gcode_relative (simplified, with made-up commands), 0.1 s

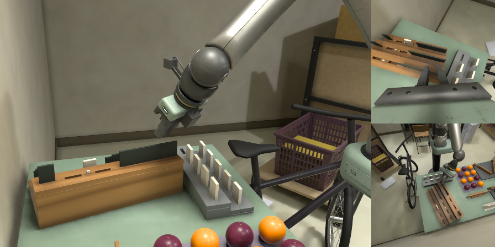R 605 -158 165, 26 -53 -81, -87 -50 5, 20. Camera 811 606 501, -30 -88 -37, -95 30 4

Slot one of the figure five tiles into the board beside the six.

G91 G1 X-9.1 Y5.1 Z-0.2 A-0.6 B-0.6 C-4.3 S20.1
